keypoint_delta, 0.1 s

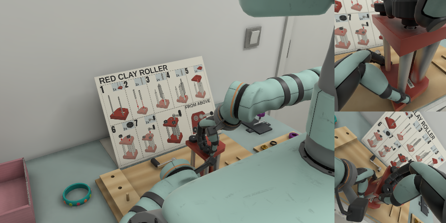R 103 453 630, 0 100 -1, -45 1 89, 24, tips 12 21 105, 18 56 106, 3 58 106. L 88 578 664, 59 73 34, 52 -2 -86, 76, tips 15 6 104, 19 -82 107, 5 -84 107. Base. Camera 614, 0 48 88, 100 0 0

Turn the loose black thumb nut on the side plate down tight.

R501500501525500509478500493t500496500i500506500m500505500 L501502500490505514504502489t492454496i499519502m500518499 B500500500
